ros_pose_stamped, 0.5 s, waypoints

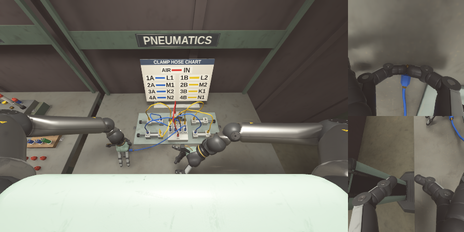R 226 -16 193, -28 69 -67, 95 9 -31, 30, tips 0 -25 145, 23 101 131, 0 23 146, -23 38 147. L 357 320 3, -7 1 -100, 100 4 -7, 0, tips 0 10 127, 23 -97 134, 0 -5 129, -23 -97 134. Base. Head 0 57. Camera 124 1 817, 54 0 -84, 0 -100 0
right_pose: {position: {x: 0.2260, y: -0.0163, z: 0.1930}, orientation: {x: -0.659, y: -0.632, z: -0.150, w: 0.378}}
right_gripper: {position: 0.0301}
right_thumb: {thumb_x: 0.0000, thumb_y: -0.0251, thumb_z: 0.1448}
right_index: {index_x: 0.0230, index_y: 0.1006, index_z: 0.1310}
right_middle: {middle_x: 0.0000, middle_y: 0.0227, middle_z: 0.1464}
right_ring: {ring_x: -0.0230, ring_y: 0.0383, ring_z: 0.1469}
left_pose: {position: {x: 0.3567, y: 0.3201, z: 0.0029}, orientation: {x: -0.693, y: -0.720, z: 0.021, w: 0.029}}
left_gripper: {position: 0.0000}
left_thumb: {thumb_x: 0.0000, thumb_y: 0.0101, thumb_z: 0.1268}
left_index: {index_x: 0.0230, index_y: -0.0973, index_z: 0.1336}
left_middle: {middle_x: 0.0000, middle_y: -0.0054, middle_z: 0.1286}
left_ring: {ring_x: -0.0230, ring_y: -0.0971, ring_z: 0.1337}
base: {forward: 0.0000, left: 0.0000, turn_left: 0.000}
head: {pan: 0.000, tilt: 0.999}

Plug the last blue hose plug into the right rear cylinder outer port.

right_pose: {position: {x: 0.2259, y: -0.0165, z: 0.1930}, orientation: {x: -0.659, y: -0.632, z: -0.150, w: 0.378}}
right_gripper: {position: 0.0296}
right_thumb: {thumb_x: 0.0000, thumb_y: -0.0248, thumb_z: 0.1448}
right_index: {index_x: 0.0230, index_y: 0.1032, index_z: 0.1284}
right_middle: {middle_x: 0.0000, middle_y: 0.0226, middle_z: 0.1464}
right_ring: {ring_x: -0.0230, ring_y: 0.0381, ring_z: 0.1467}
left_pose: {position: {x: 0.3132, y: 0.2763, z: 0.0385}, orientation: {x: -0.671, y: -0.739, z: 0.051, w: -0.031}}
left_thumb: {thumb_x: 0.0000, thumb_y: -0.0004, thumb_z: 0.1214}
left_index: {index_x: 0.0230, index_y: -0.0912, index_z: 0.1378}
left_middle: {middle_x: 0.0000, middle_y: 0.0114, middle_z: 0.1184}
left_ring: {ring_x: -0.0230, ring_y: -0.0910, ring_z: 0.1389}
base: {forward: 0.0001, left: 0.0000, turn_left: 0.000}
